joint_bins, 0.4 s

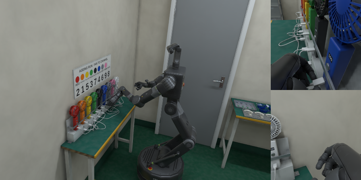R joints 41 66 -82 129 -25 -72 145, 445 -250 160, 67 33 -67, 67 -66 34, 9, tips 17 30 106, 18 64 108, 7 43 74, -10 40 66, -21 39 59. L joints 46 2 -52 61 -16 -96 145, 617 136 85, 63 4 -78, 6 -100 0, 4, tips 17 -33 106, 18 -61 108, 7 -44 74, -10 -40 66, -22 -39 59. Torso joints 353. Base. Camera -188 1802 1023, 27 -88 -38, -95 -32 7

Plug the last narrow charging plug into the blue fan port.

128 128 128 128 128 128 128 24 128 128 128 128 128 128 128 128 128 128 128 128 128 128 128 127 126 128 125 123 128 135 1 129 122 123 130 136 124 128 128 126 128 128 127 128 128 127 128 128 128 128
